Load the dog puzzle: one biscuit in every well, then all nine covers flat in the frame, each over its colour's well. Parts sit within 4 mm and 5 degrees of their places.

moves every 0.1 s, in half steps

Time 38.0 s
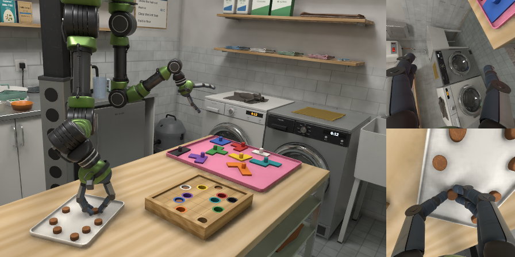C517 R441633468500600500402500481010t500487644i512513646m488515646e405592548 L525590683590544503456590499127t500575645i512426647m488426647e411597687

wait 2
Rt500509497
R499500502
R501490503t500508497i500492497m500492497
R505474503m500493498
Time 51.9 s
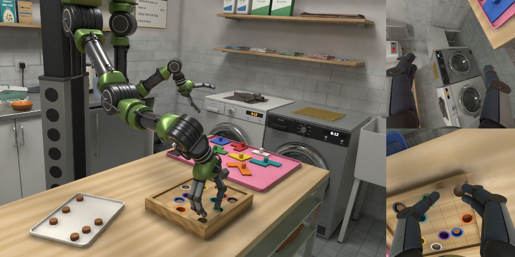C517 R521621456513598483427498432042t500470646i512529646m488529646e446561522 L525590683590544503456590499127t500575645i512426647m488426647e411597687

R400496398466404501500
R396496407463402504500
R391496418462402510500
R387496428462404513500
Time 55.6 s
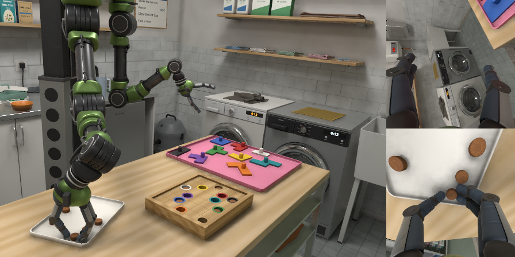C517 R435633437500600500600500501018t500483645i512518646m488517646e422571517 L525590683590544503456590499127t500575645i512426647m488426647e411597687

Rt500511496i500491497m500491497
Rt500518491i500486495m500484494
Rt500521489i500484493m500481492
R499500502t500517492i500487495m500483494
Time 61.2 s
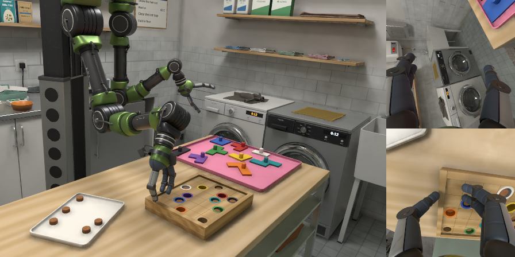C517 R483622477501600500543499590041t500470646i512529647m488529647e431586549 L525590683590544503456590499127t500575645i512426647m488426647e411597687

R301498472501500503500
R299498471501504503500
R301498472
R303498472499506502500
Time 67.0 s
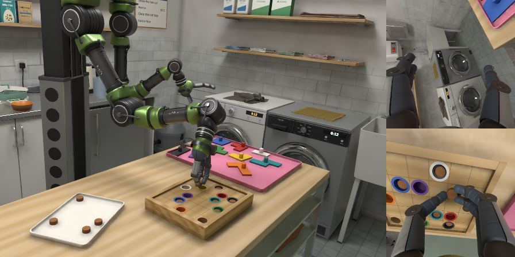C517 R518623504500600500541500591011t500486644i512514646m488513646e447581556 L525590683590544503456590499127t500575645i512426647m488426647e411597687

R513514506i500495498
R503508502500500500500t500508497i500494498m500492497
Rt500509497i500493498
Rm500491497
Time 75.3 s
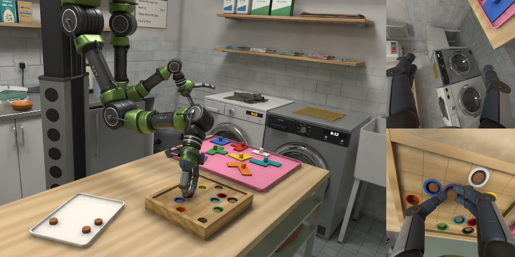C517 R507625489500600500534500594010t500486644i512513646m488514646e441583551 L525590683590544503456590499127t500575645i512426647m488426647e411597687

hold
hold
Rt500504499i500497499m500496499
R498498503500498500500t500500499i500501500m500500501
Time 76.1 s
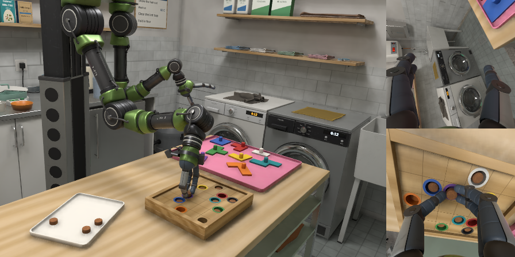C517 R507626489500600500533500594016t500483645i512516646m488517646e440583551 L525590683590544503456590499127t500575645i512426647m488426647e411597687

R497486501t500488500i500513500m500512500
R491476499i500511501
R471474490t500494501m500506500
R443480478500498500500
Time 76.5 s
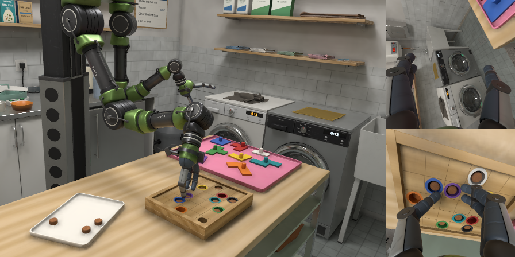C517 R506623489500600500533500595039t500471645i512528647m488528646e440583551 L525590683590544503456590499127t500575645i512426647m488426647e411597687

R399488460i500501500
R360494445500496500500
R332498433
R317498428
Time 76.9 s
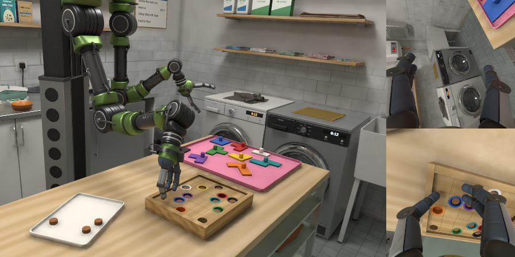C517 R488622481501600500531500595041t500470646i512529647m488529646e429588552 L525590683590544503456590499127t500575645i512426647m488426647e411597687

R309498425
R306498425
R306498425499502502500
R306498425
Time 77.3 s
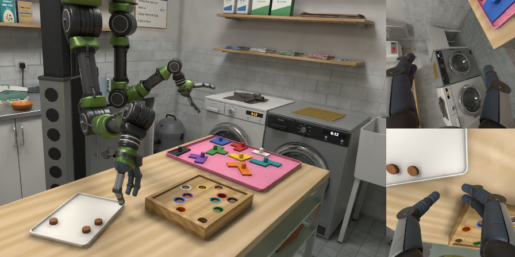C517 R463622471501600500531499595041t500470646i512529647m488529646e416592553 L525590683590544503456590499127t500575645i512426647m488426647e411597687

R312498427499504502500
R320500430
R339508438
R361518448
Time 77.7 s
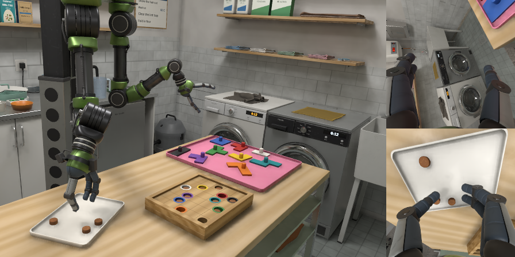C517 R434622459500600501532499595041t500470646i512529647m488529646e408592551 L525590683590544503456590499127t500575645i512426647m488426647e411597687

R393528461
R424532472
R454526483
R474518492
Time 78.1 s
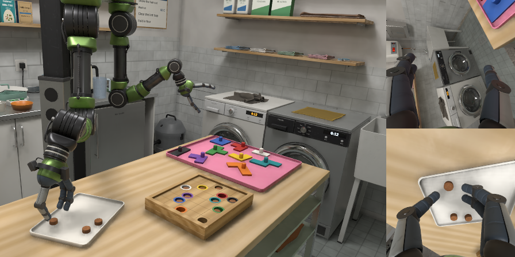C517 R417627452500600500532500595041t500470646i512529647m488529646e405592550 L525590683590544503456590499127t500575645i512426647m488426647e411597687

hold
hold
hold
hold
hold
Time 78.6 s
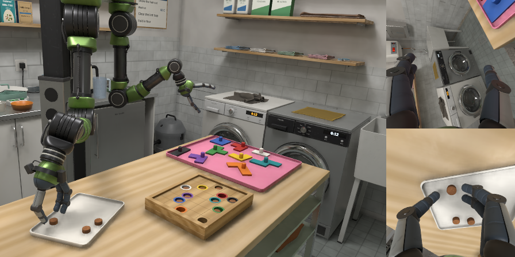C517 R415628451500600500533500595041t500470646i512529647m488529646e404592550 L525590683590544503456590499127t500575645i512426647m488426647e411597687

R496514502t500509500i500491500m500492500
R496528502t500513500i500488500m500488500
R496532502t500513500i500488500m500488500
R496526502498502499500t500504498i500497499m500497499
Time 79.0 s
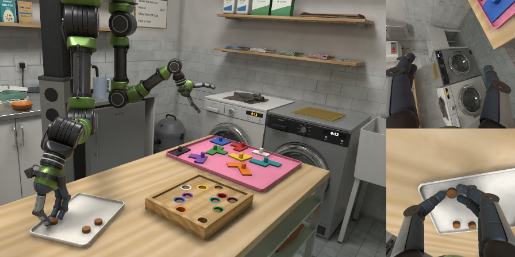C517 R415632451500600500533500595018t500483646i512518647m488518647e404593551 L525590683590544503456590499127t500575645i512426647m488426647e411597687

Rt500514495i500489497m500490497
Rt500504499i500497499m500498499
Rt500512496i500490497m500490497
Rt500520490i500485494m500482493
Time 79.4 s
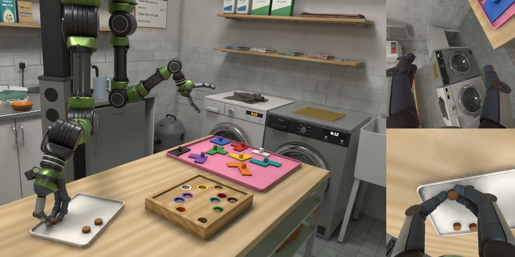C517 R415633451500600499533500594010t500487644i512513645m488517646e404593552 L525590683590544503456590499127t500575645i512426647m488426647e411597687

R499502502t500517491i500488495m500484494
Rt500513494i500491497m500486495
Rt500512495i500492497
Rt500513495i500491497m500484495
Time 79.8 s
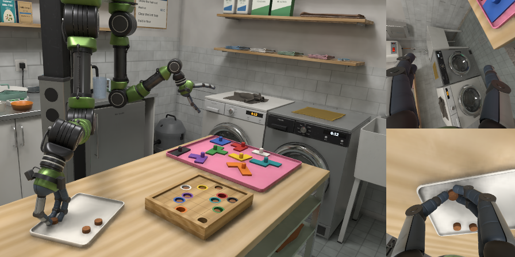C517 R415633451500600499533500594009t500488643i512513645m488517645e404593552 L525590683590544503456590499127t500575645i512426647m488426647e411597687

hold
R499500502m500485495
R499490502t500513494i500492497
R502476501500498500500t500512495i500493497m500488496
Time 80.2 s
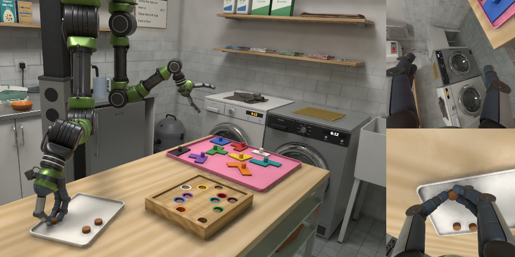C517 R415633452500600500533500594009t500488644i512512645m488516646e404593552 L525590683590544503456590499127t500575645i512426647m488426647e411597687

R521450505500494500500t500511495
R545430509500488500500t500510496i500494498
R585432517500480500500
R623446526500472500500t500509496i500495498
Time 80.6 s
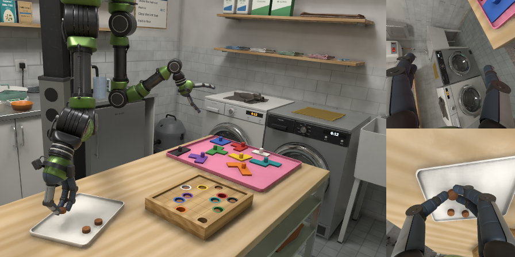C517 R423624453500600500527500596009t500488644i512513645m488517646e406592550 L525590683590544503456590499127t500575645i512426647m488426647e411597687

R654468530500466500500m500488496
R673482534500462500500
R684494536501462498500t500509497m500489496
R688496537501462498500
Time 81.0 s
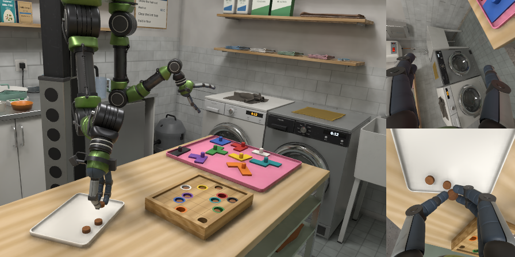C517 R450621457500600500507500600010t500488644i512513645m488516646e412591549 L525590683590544503456590499127t500575645i512426647m488426647e411597687

R688498537501462498500
R685498537501462498500
R681498537499464497500
R672496536499468497500t500508497i500496499m500490496
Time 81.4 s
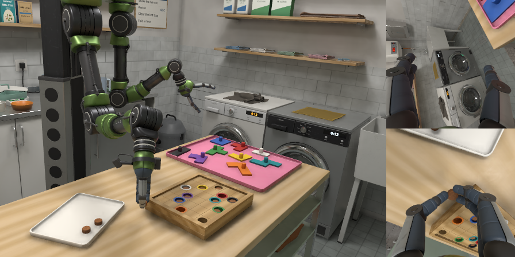C517 R479621463500600500487500599010t500487644i512513645m488516646e423588546 L525590683590544503456590499127t500575645i512426647m488426647e411597687

R653496532498474499500t500507497i500497499
R629498528498478499500
R597502521498484499500m500491497
R569508516501488498500
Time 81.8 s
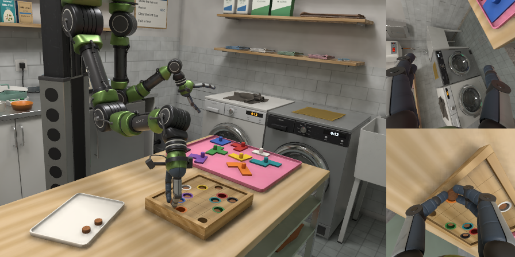C517 R497621466500600500477500597010t500487644i512513646m488516646e433583543 L525590683590544503456590499127t500575645i512426647m488426647e411597687

R542516509
R523522506501496498500m500490497
R509520504
R503514502
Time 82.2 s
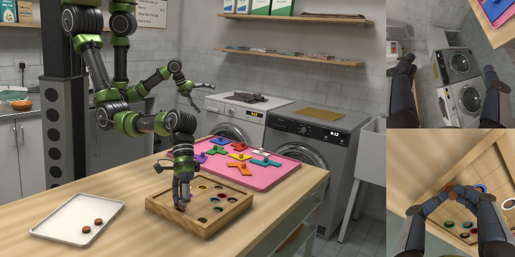C517 R503625467500600500474500596010t500487644i512513646m488516646e436582543 L525590683590544503456590499127t500575645i512426647m488426647e411597687

hold
hold
hold
hold
Rt500506498i500497499
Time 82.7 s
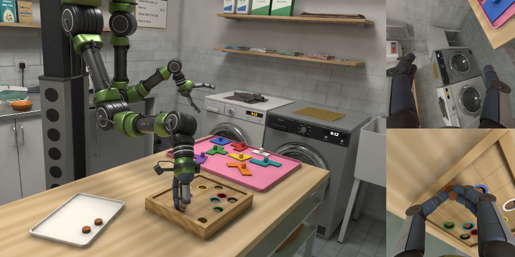C517 R503625467500600500474500596010t500487644i512513646m488516646e436582543 L525590683590544503456590499127t500575645i512426647m488426647e411597687

hold
hold
R497494501
R496492499t500506498i500498500m500491497
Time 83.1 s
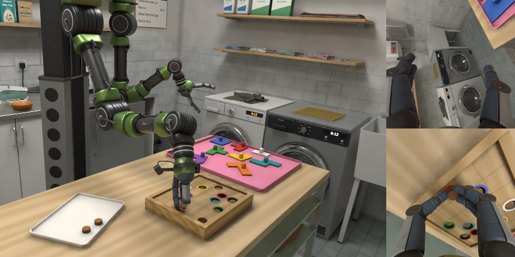C517 R503625467500600500474500596010t500487644i512513646m488516646e436582543 L525590683590544503456590499127t500575645i512426647m488426647e411597687

Rm500492497
R496496499t500505498i500499499
Ri500499499m500493497
Rt500504498
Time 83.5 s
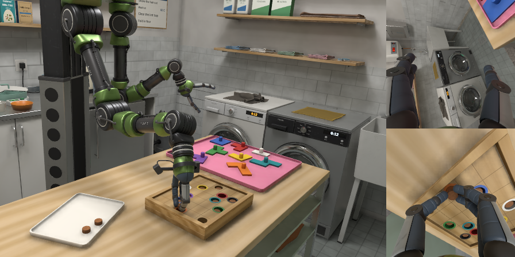C517 R503625467500600500474500596011t500487644i512513646m488516646e436582543 L525590683590544503456590499127t500575645i512426647m488426647e411597687

Rt500505498m500492497
Rt500507497i500497499m500491496
Rt500509497i500496499m500489496
Rt500510496i500495498
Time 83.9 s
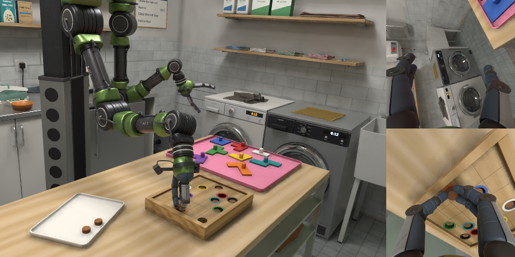C517 R503625467500600500474500596010t500487644i512513645m488516646e436582543 L525590683590544503456590499127t500575645i512426647m488426647e411597687

Rm500489496
hold
Rt500507497i500497499m500491497
Rt500502499i500499500m500497499
Rt500499500i500501500m500501500
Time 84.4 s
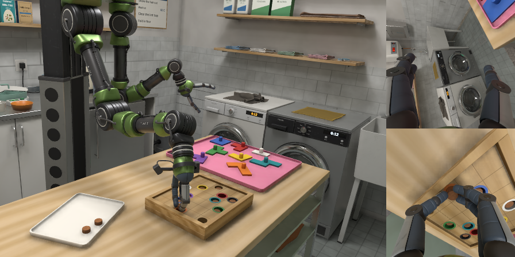C517 R503625467500600500474500596011t500486644i512513646m488517646e436582543 L525590683590544503456590499127t500575645i512426647m488426647e411597687

Rt500498500i500502500m500502500
Rt500497500i500504500m500503500
R497494501t500496500i500505500m500504500
R497488501t500487500i500514500m500512500
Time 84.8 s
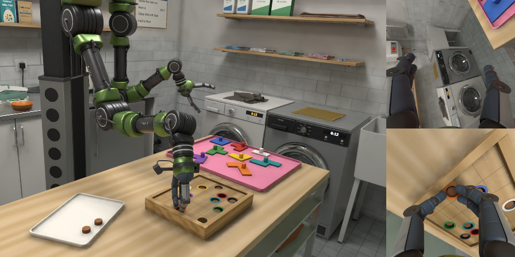C517 R503625467500600500474500596019t500483644i512518646m488521646e436582543 L525590683590544503456590499127t500575645i512426647m488426647e411597687

R496480502t500487501i500512501m500509500
R493474500t500487501
R473478496t500491501
R451482490500504500500t500497500
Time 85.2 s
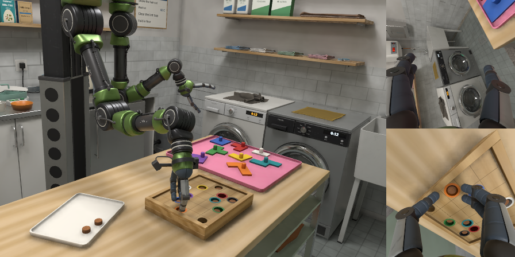C517 R501622467500600500474500596042t500469645i512528646m488529646e435582542 L525590683590544503456590499127t500575645i512426647m488426647e411597687

R408490483500508500500t500500501i500501500
R370494474500510500500t500501500
R338496467500514500500
R322498463500514500500
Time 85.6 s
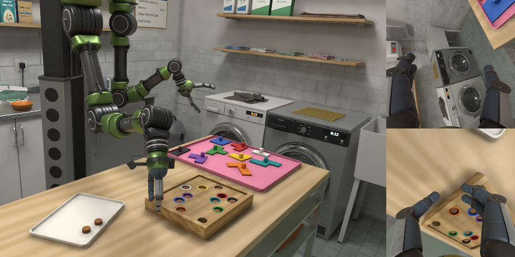C517 R482621462501600500479500598042t500470645i512529646m488529646e427586544 L525590683590544503456590499127t500575645i512426647m488426647e411597687

R320500462499516502500
R328504464499514502500
R349514469499514502500
R373526476
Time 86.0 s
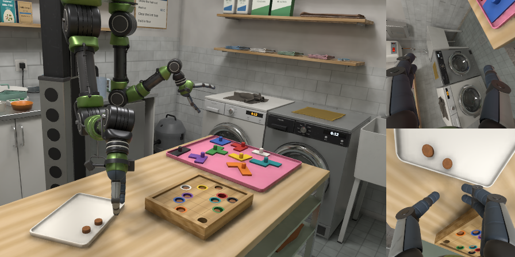C517 R459622457501600500486500599042t500470645i512529646m488529646e416590547 L525590683590544503456590499127t500575645i512426647m488426647e411597687

R405534483499508502500
R435534489
R460526494500504500500
R479516498
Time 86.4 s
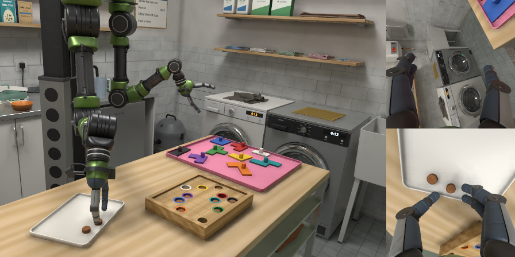C517 R446627454500600500489500599042t500470645i512529646m488529646e411591549 L525590683590544503456590499127t500575645i512426647m488426647e411597687

R491508499
hold
hold
hold
hold
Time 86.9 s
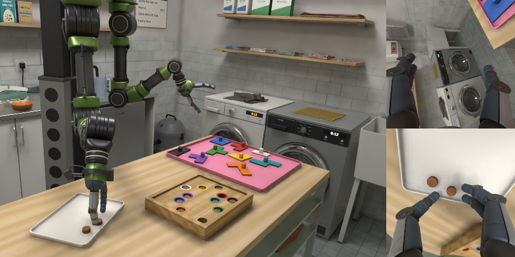C517 R445628454500600500490500599042t500470645i512529646m488529646e411592549 L525590683590544503456590499127t500575645i512426647m488426647e411597687

R499514502t500508500i500492500m500493500
R500528500t500511500i500488500m500489500
R500532500t500512500i500488500m500489500
R500524500t500502500i500499500m500500501
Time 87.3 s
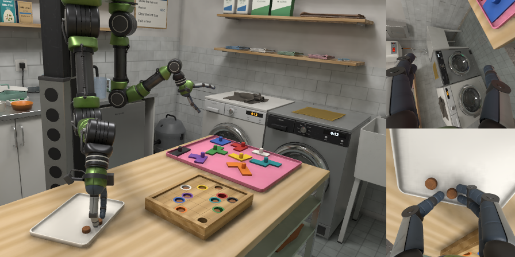C517 R445632454500600500490500599021t500481645i512518647m488519646e410592550 L525590683590544503456590499127t500575645i512426647m488426647e411597687

R499514502t500508497i500494498m500494498
Rt500503500i500497500m500497500
Ri500496500m500496500
Rt500499501i500501501m500501501
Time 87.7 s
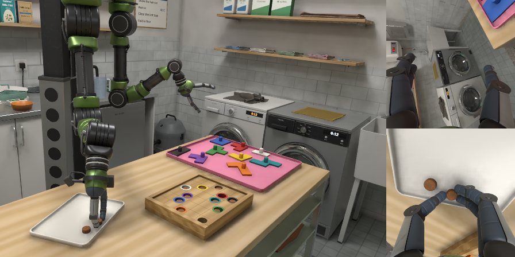C517 R445633454500600500490500599015t500484645i512515646m488517646e410592550 L525590683590544503456590499127t500575645i512426647m488426647e411597687

R499502502t500510495i500493497m500493497
Rt500519490i500486494m500486494
Rm500485494
Rt500517492i500487495m500482493
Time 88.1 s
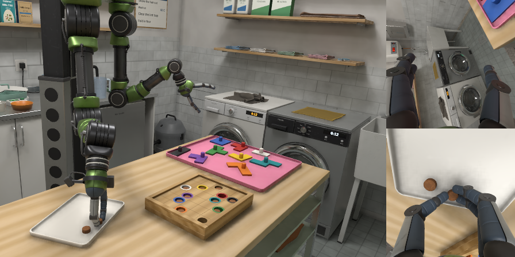C517 R445633454500600500490500599009t500488642i512512644m488516645e410592550 L525590683590544503456590499127t500575645i512426647m488426647e411597687

Rt500518491i500486494m500481492
R499498502t500519491i500485494m500479492
R499488502i500486494
R504472501
R525446503
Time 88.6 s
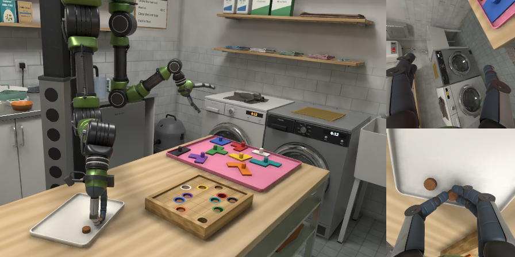C517 R446632454500600500490500599008t500488642i512511644m488516646e410592550 L525590683590544503456590499127t500575645i512426647m488426647e411597687

R554428503499498502500t500517492i500487494m500480491
R597432503t500516493i500488495m500481492
R639450503500496500500
R672472504500496500500
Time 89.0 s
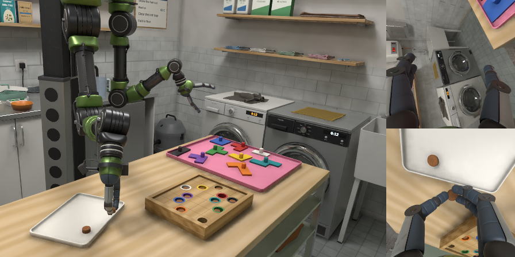C517 R458623454500600499489501599008t500488643i512511644m488516646e416589545 L525590683590544503456590499127t500575645i512426647m488426647e411597687

R690486506t500515493i500489495m500482492
R697494506t500514494i500490496
R696496508m500483493
R686496509498502499500
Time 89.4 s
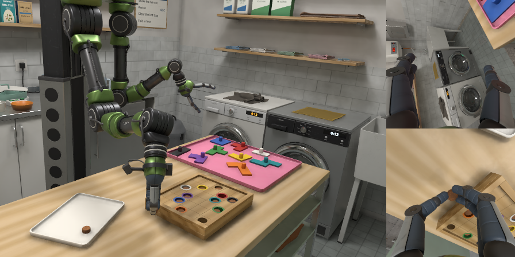C517 R488621454499600500488500599008t500488643i512511645m488516646e432581537 L525590683590544503456590499127t500575645i512426647m488426647e411597687

R670496507t500514494i500491496
R642496505498504499500
R613498505
R577504504
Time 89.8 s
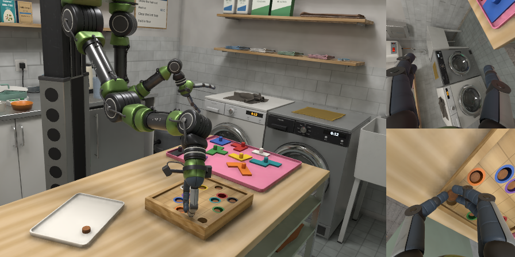C517 R512622455499600500489500599008t500488643i512511645m488516646e447569532 L525590683590544503456590499127t500575645i512426647m488426647e411597687

R548512504499502497500
R524514504t500513495i500492497m500484493
R511512502
hold
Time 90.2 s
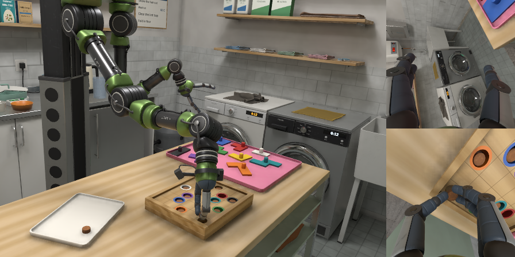C517 R518624455500600500490500600009t500487643i512511645m488516646e452564530 L525590683590544503456590499127t500575645i512426647m488426647e411597687

R501504503
Rt500512495
Ri500493497m500485493
Rt500511496m500485494
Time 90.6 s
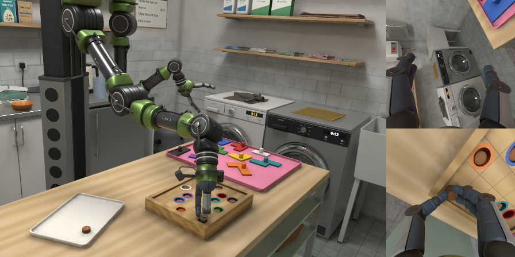C517 R519624455500600499490501600009t500487643i512511645m488516646e452564530 L525590683590544503456590499127t500575645i512426647m488426647e411597687

hold
hold
R497496501t500506498i500497499m500493497
R496496499t500500499i500500501m500500501
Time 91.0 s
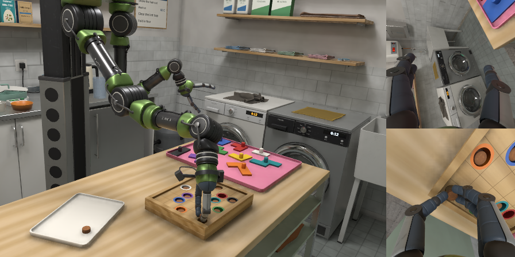C517 R519625455500600499490501600009t500487644i512511645m488516646e452564530 L525590683590544503456590499127t500575645i512426647m488426647e411597687

R496496499500498500500t500499500i500502500m500502500
Rt500498500i500503500m500502500
R496494502t500497500i500504499m500503499
R496490502t500491501i500511501m500508500
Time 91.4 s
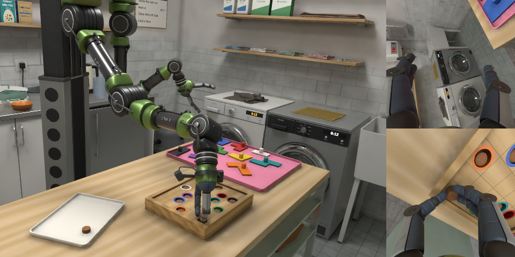C517 R518624455500600500490500599014t500485644i512513645m488519646e452564530 L525590683590544503456590499127t500575645i512426647m488426647e411597687

R496482502t500487501i500514501m500511500
R493476503t500487501m500508500
R474476499t500492501i500507501
R446482494m500501501
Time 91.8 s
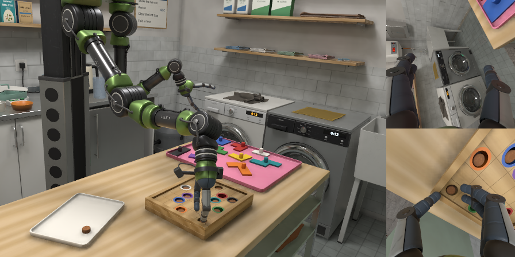C517 R517622455500600500489500599039t500471645i512527646m488528646e451565530 L525590683590544503456590499127t500575645i512426647m488426647e411597687

R401490488
R362494483500502500500i500501500
R328498479
R310498476500504500500
